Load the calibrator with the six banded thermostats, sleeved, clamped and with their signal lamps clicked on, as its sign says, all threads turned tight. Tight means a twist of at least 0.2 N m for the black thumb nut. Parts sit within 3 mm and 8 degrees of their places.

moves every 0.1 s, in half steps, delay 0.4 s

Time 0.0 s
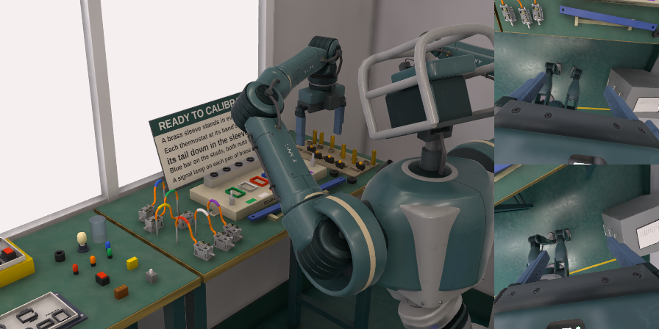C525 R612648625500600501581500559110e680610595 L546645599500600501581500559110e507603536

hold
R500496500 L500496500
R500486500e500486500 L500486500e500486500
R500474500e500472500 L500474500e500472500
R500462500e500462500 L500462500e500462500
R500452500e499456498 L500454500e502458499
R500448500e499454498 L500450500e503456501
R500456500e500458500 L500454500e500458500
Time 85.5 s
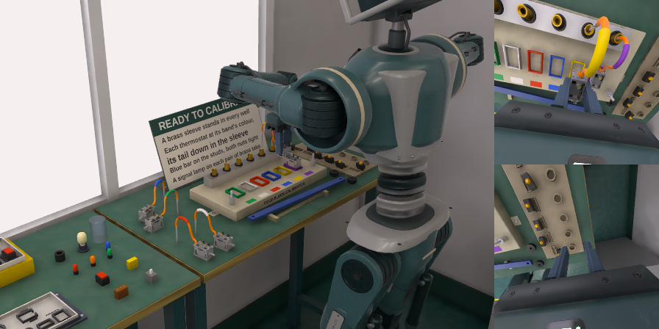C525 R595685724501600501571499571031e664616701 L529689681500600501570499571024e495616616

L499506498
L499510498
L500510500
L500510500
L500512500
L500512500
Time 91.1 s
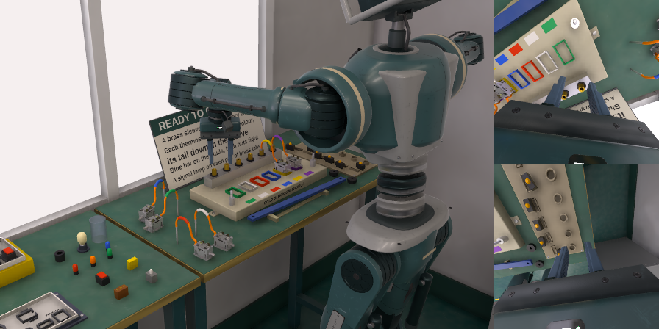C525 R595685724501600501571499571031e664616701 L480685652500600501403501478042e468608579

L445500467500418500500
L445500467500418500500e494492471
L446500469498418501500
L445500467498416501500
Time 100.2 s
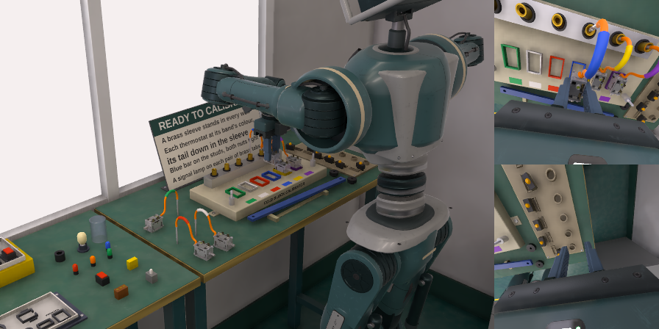C525 R595685724501600501571499571031e664616700 L520691672500600501570500572024e485616608

L501510502
L501510502
L500512500
L499512498
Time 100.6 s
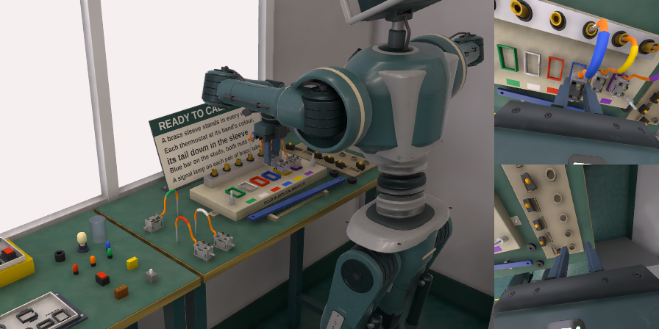C525 R595685724501600501571499571031e664616700 L520694672500600501570500572024e486617608

L499510498
L500510500
L500510500
L500510500
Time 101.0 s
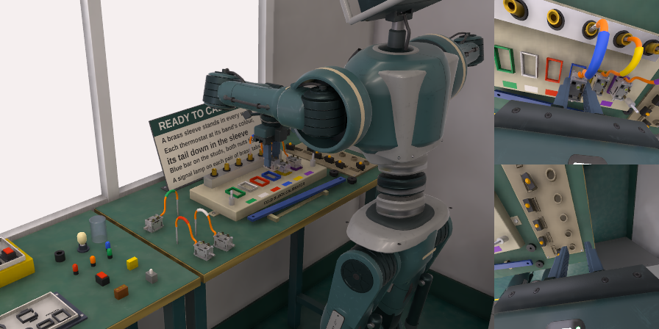C525 R595685724501600501571499571031e664616700 L520696672500600501570499572024e486618609

L500512500
L500512500
L500510500
L500510500
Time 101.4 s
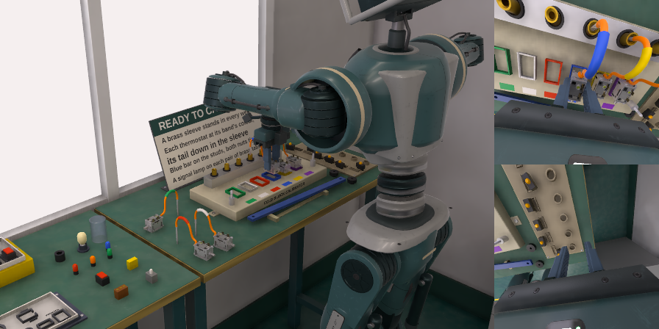C525 R595685724501600501571499571031e664616700 L520698672500600501570500572024e486620609

L500512500
L500512500
L500510500
hold
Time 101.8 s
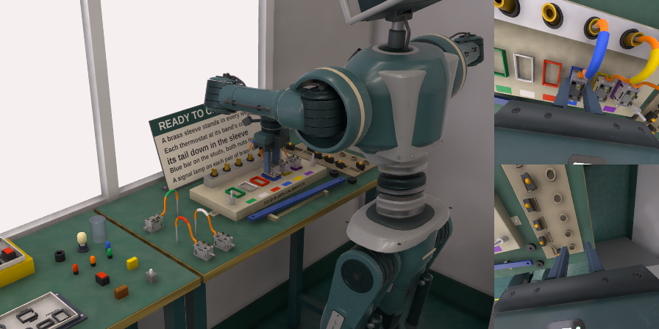C525 R595685724501600501571499571031e664616700 L520701672500600501570499572024e487621609

hold
L500500500
hold
hold
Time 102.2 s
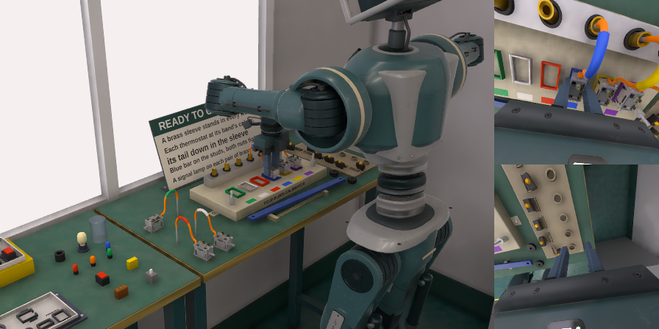C525 R595685724501600501571499571031e664616700 L520703672500600501570499572024e487622609

hold
L500500500500500500513
hold
hold
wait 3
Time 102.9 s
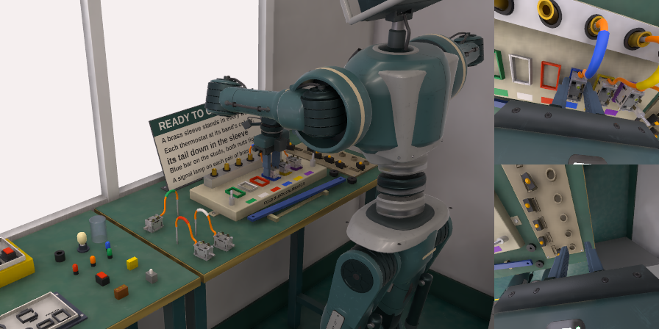C525 R595685724501600501571499571031e664616700 L520703672500600501570499572036e487622609

L500476500
L499450498
L495434489
L489432474500500500505
L476446449500498500500
L465464426497496499500
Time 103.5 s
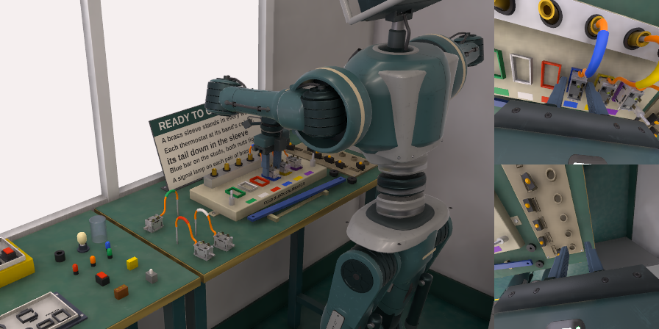C525 R595685724501600501571499571031e664616700 L520700672500600501570499572037e486619609

L458482412497496499500
L455496406500496500500
L454502405500496500500
L454500405
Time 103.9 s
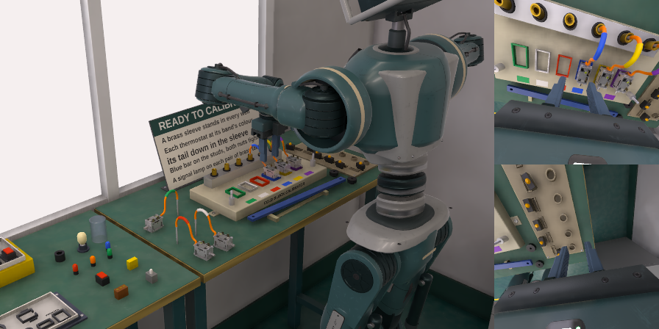C525 R595685724501600501571499571031e664616700 L516687664500600501569499572042e477611599

L454500405498496501500e469486404
L454502405e475490398
L456500404497496499500e482494393
L454500405497496499500e491496393
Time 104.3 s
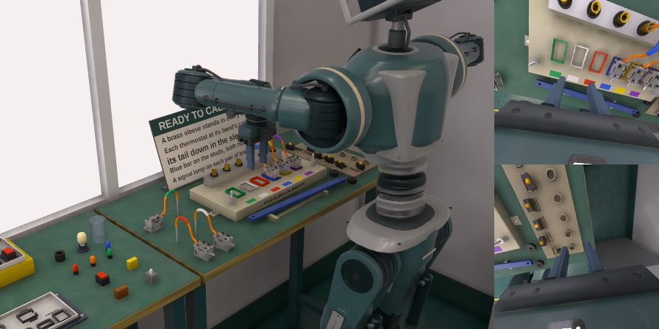C525 R595685724501600501571499571031e664616700 L506685643500600501567499574042e467609579

L455502406500496500500e500496390
L454502405500496500500e510502383
L456500404498496501500
L456500404498496501500
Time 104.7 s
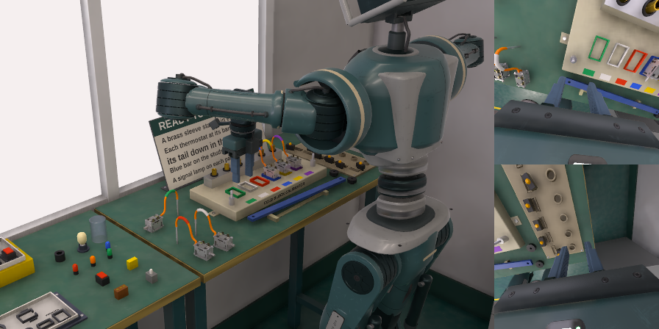C525 R595685724500600501571499571031e664616700 L496685622500600501565499576042e463607555

L455500406
L456502408500496500500
L459506415
L467512430498496501500
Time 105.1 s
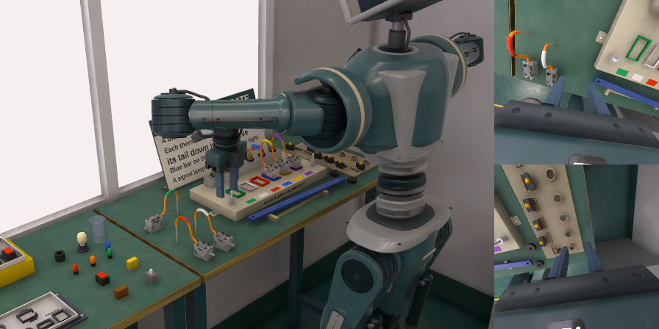C525 R595685724501600501571499571031e664616700 L486686601500600501563499578042e468609528

L476516452
L486518471
L494512488
hold
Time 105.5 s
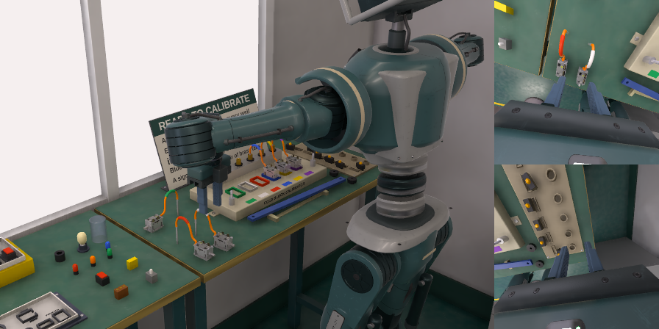C525 R595685724501600501571499571031e664616700 L477686582500600502561499579042e479612507

hold
L501500502
hold
hold
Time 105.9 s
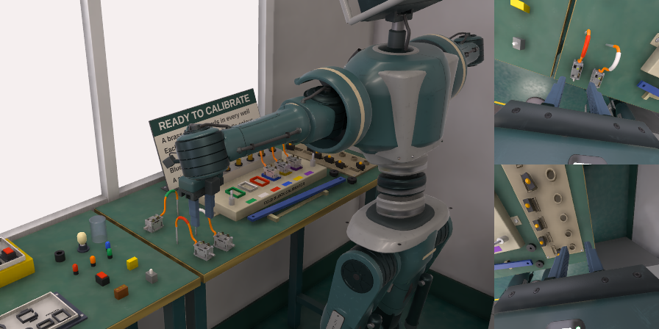C525 R595685724501600501571499571031e664616700 L474689577499600501560499580042e482613504

hold
L500524500
L501546502500502500500
L500560500
L500564500
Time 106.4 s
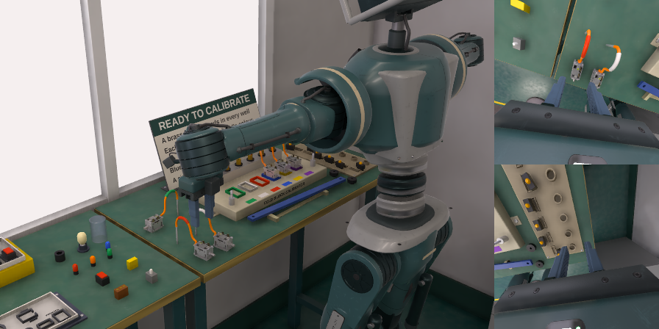C525 R595685724501600501571499571031e664616700 L475689577499600501560500580042e481613504

L500560500
L500550500
L500538500
L500528500
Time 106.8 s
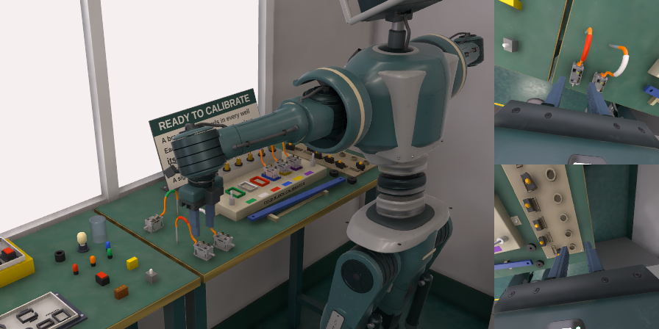C525 R595685724501600501571499571031e664616700 L475700577500600501561500580042e478614509

L502514499
L502504499
hold
L500500500500500500473
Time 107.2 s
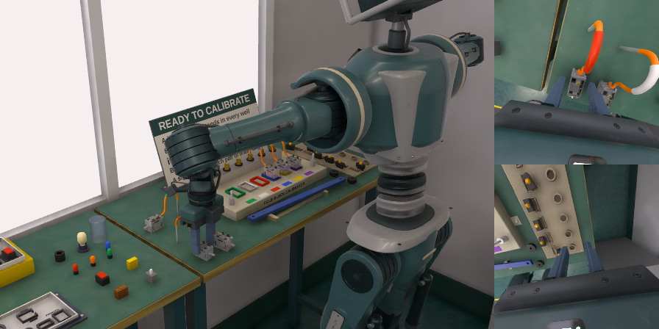C525 R595685724501600501571499571031e664616700 L475710577500600501561500580042e475616513

hold
hold
hold
hold
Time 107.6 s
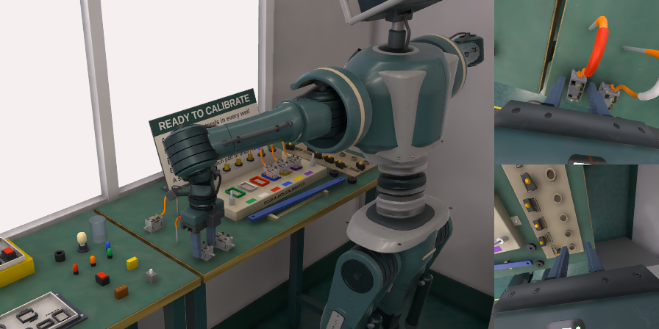C525 R595685724501600501571499571031e664616700 L475711577500600501561499580040e475616513

hold
hold
hold
L498474501
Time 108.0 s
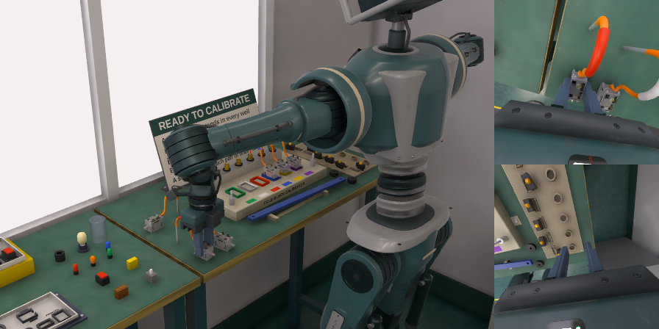C525 R595685724501600501571499571031e664616700 L475711577500600501561499580024e475616513

L499446503
L503430505
L505424511
L508426521500502500500
L514432533
L524442557500502500500
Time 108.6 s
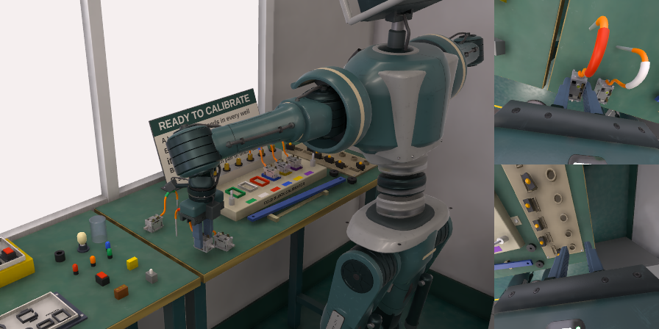C525 R595685724501600501571499571031e664616700 L475702577499600501561499580024e478615509

L532456576499502498500e457480575
L536472589500504500500e450478600
L539488595500504500500e453484607
L543496597502504499500e463492617
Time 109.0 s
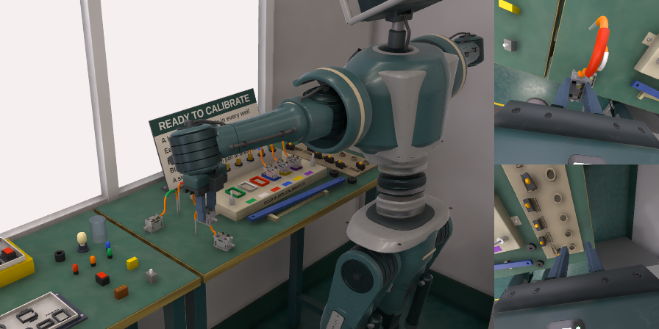C525 R595685724501600501571499571031e664616700 L478687585499600501562500579024e476612512

L542500595502504499500e474492616
L543500597502504499500e484494618
L542500595502504499500e494498613
L540500596500504500500
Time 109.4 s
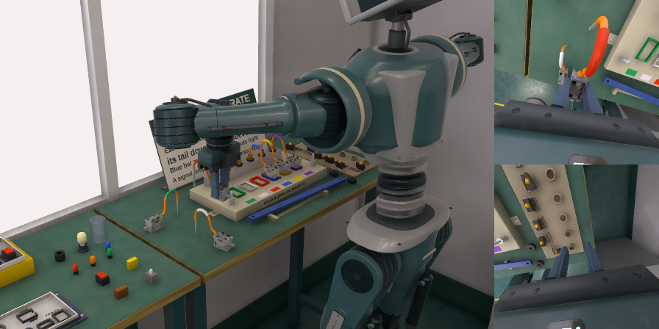C525 R595685724501600501571499571031e664616700 L487683605500600500564500577024e466609535

L541498598500504500500
L543498597502504499500
L543500597503504501500
L540500596503504501500
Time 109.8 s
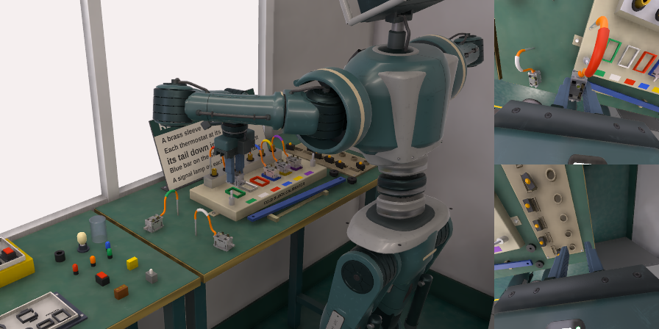C525 R595685724501600501571499571031e664617700 L496683626500600500566500575024e464608561

L539502595500504500500
L534510579500504500500
L527520562
L515530539503502501500
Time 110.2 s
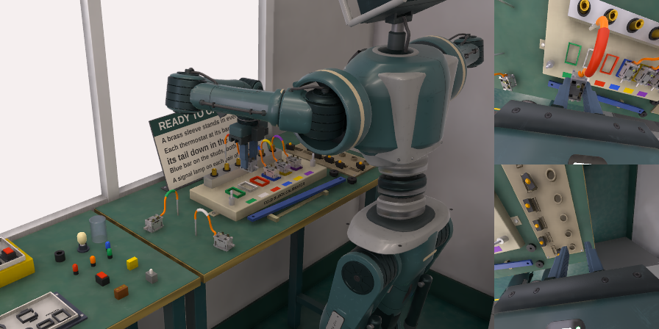C525 R595685724501600501571499571031e664617700 L505683648500600501568500573024e469610584

L507530519
L500518504
L498506501
hold
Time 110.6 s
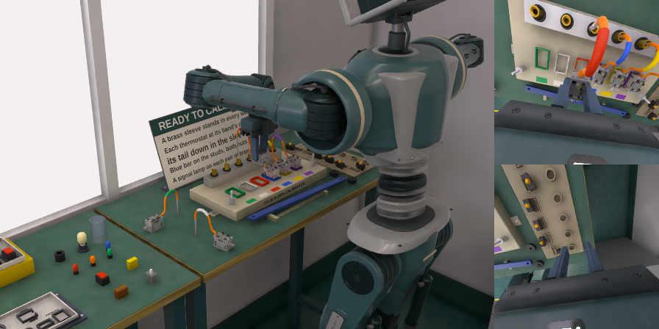C525 R595685724501600501571499571031e664617700 L511687662500600500570500572024e477614598

hold
hold
L500502500
L500506500
L500510500
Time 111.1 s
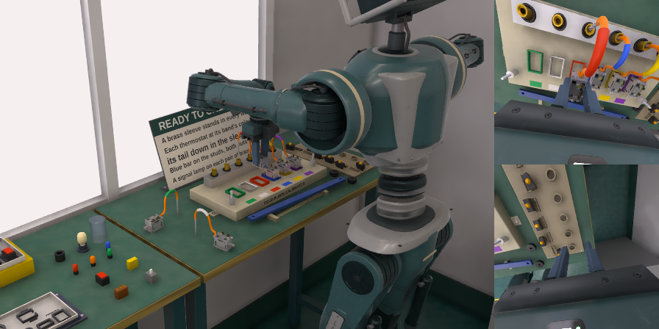C525 R595685724501600501571499571031e664617700 L511689663500600501570500571024e477615598

L500510500
L500510500
L500512500
L500512500
L500510500
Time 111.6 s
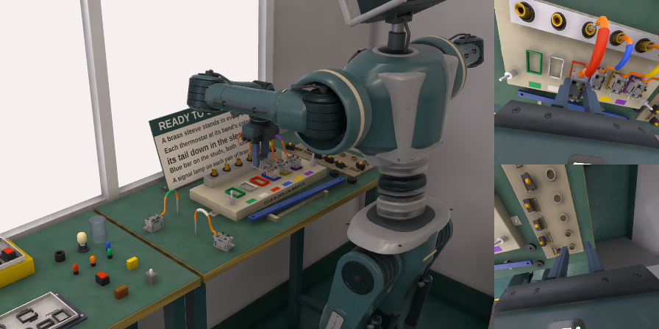C525 R595685724501600501571499571031e664617700 L511691663500600501570500571024e477616599

L500510500
L500512500
L500512500
L500510500
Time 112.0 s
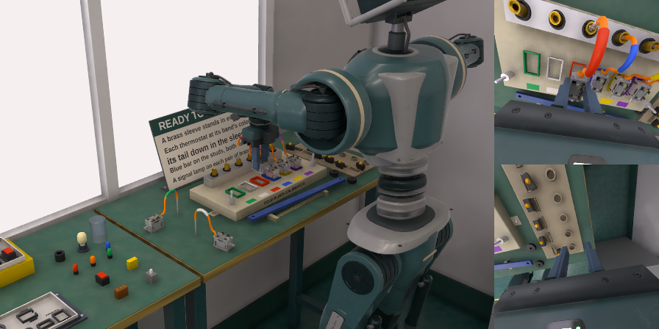C525 R595685724501600501571499571031e664617700 L511694663500600501570500571024e478618599

L500510500
L500512500
L500512500
L500510500
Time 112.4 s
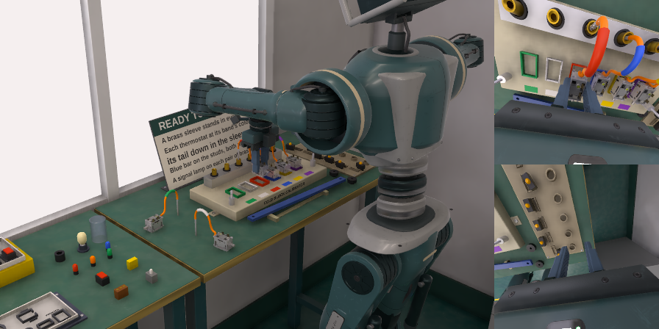C525 R595685724501600501571499571031e664617700 L511696663500600501570500571024e478619599

L500510500
L500510500
L500512500
L500512500
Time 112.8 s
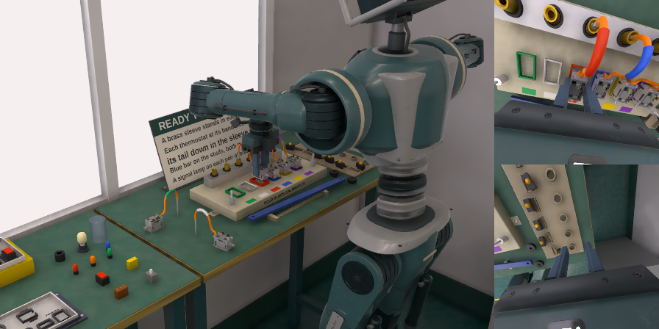C525 R595685724501600501571499571031e664617700 L511699663500600501570500571024e478621599

L500510500
L500510500
L499510498
L499506498
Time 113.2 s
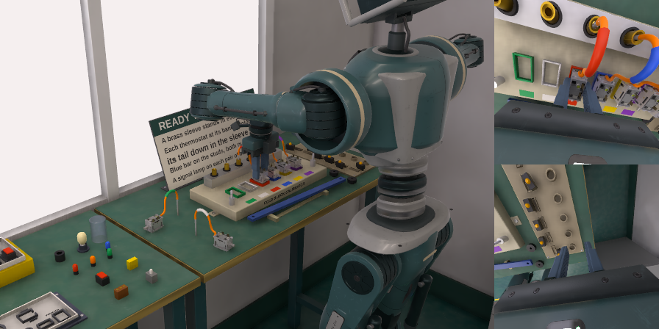C525 R595685724501600501571499571031e664617700 L511702663500600501570500571024e479622600

L500502500
hold
hold
L500504500500500500513
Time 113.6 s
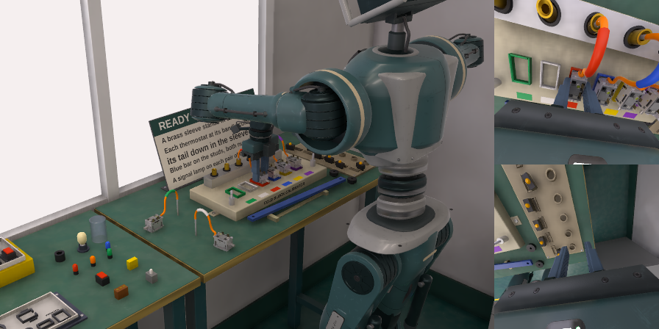C525 R595685724501600501571499571031e664617700 L511703663500600501570500571024e479623600

hold
L500502500
hold
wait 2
L500472500
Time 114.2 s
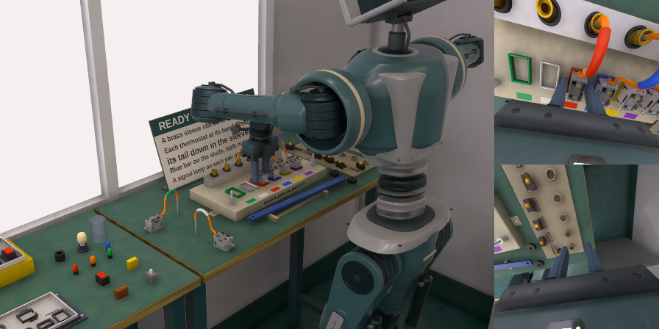C525 R595685724501600501571499571031e664617700 L511704663500600501570500571037e479623600

L498446496
L493436477
L485440454499498498505
L475462428499494498500
L468488406500494500500
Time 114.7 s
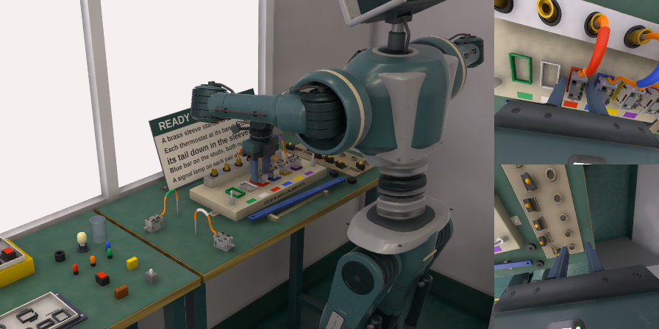C525 R595685724501600501571499571031e664617700 L511699663500600501570500571037e478620599

L465498396500494500500
L465500395498494501500
L465500395498494501500e475486398
L465500396498494501500
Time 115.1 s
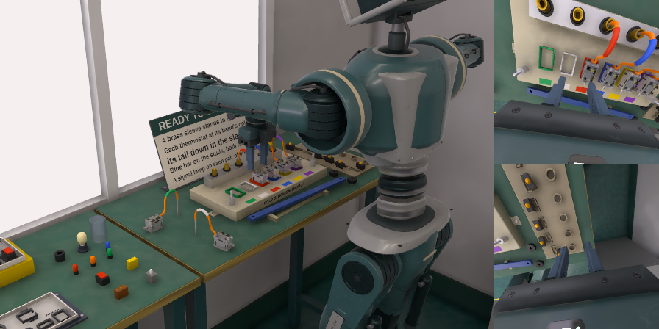C525 R595685724501600501571499571031e664617700 L507689651500600501568499573042e470614585

L466500398499494498500
L465502395499494498500
L466502394498492501500
L466500398498494501500
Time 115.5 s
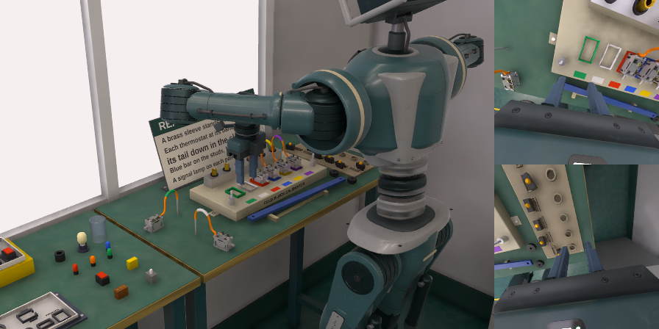C525 R595685724501600501571499571031e665617700 L499689627500600501565499576042e464612562

L469500408500494500500
L473502420
L480502438498496501500
L486502460
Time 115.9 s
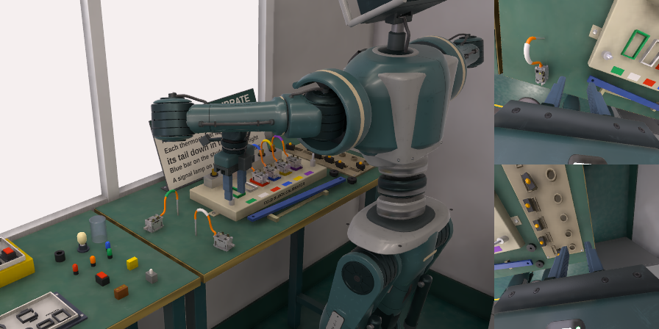C525 R595685724501600501571499571031e665617700 L492689604500600501561499579042e466612534

L493500481
L497500495
hold
hold
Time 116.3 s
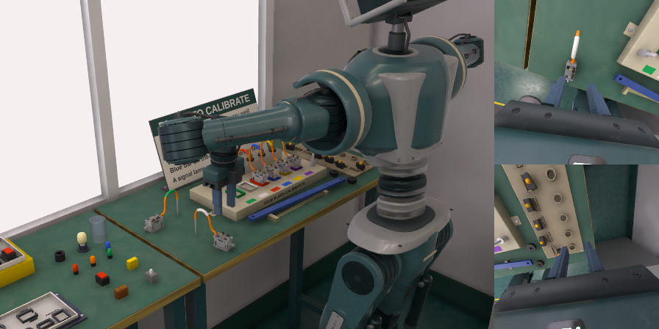C525 R595685724501600501571499571031e665617700 L487690589500600502558499581042e473614516

hold
L500522500
L501546497e492504515
L501560497
L500564500
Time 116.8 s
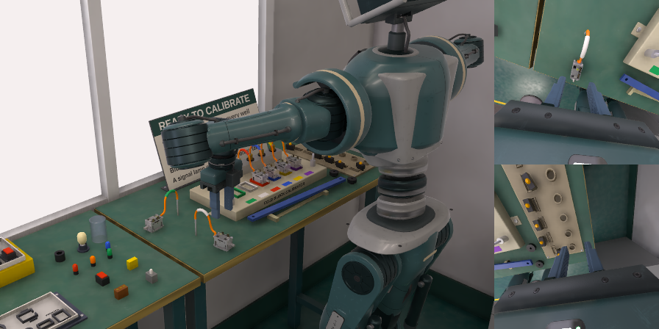C525 R595685724501600501571499571031e664617700 L486690587500600501558499581042e473614516

L500560500
L500550500
L500538500
L500528500
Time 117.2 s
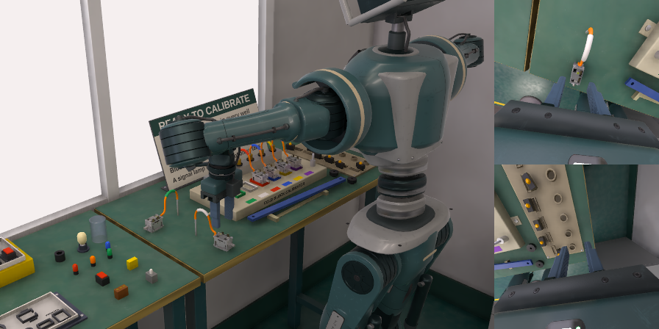C525 R595685724501600501571499571031e664617700 L486698587500600501558499581042e472615519

L500514500
hold
hold
L500500500500500500473
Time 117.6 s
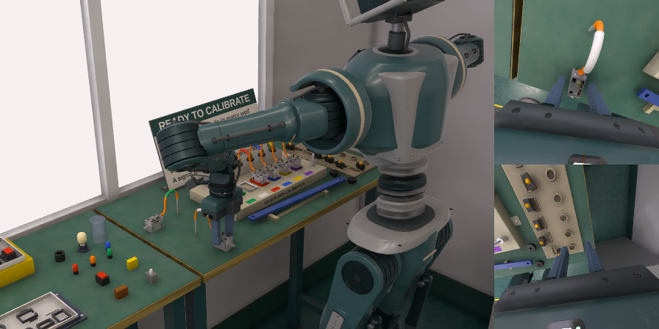C525 R595685724501600501571499571031e664617700 L486710587500600501558499581042e470619523

hold
hold
hold
hold
hold
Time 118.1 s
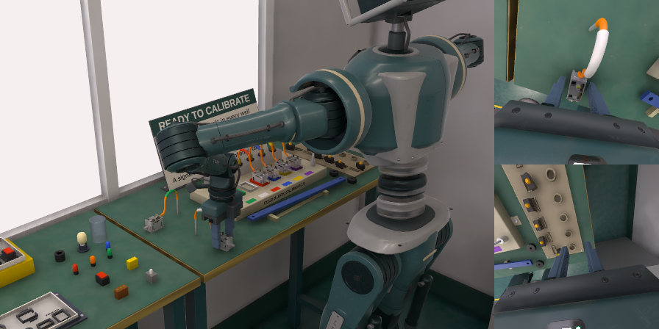C525 R595685724501600501571499571031e664617700 L486711587500600501558499582036e470619524

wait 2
L500472500
L501444502
L503428510
L505424522500502500500
